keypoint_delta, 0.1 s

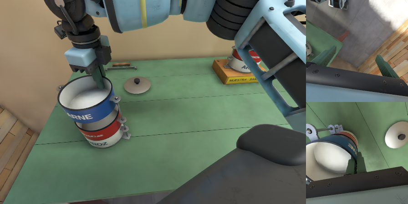R -155 259 316, 0 100 0, 26 0 97, 3. L -419 150 -101, 0 100 0, -87 0 -49, 110. Base. Head -29 47. Camera 438, 0 74 68, 100 0 0

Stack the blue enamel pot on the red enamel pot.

R501508500501500502499500494 L500500500 B500500500 E501500
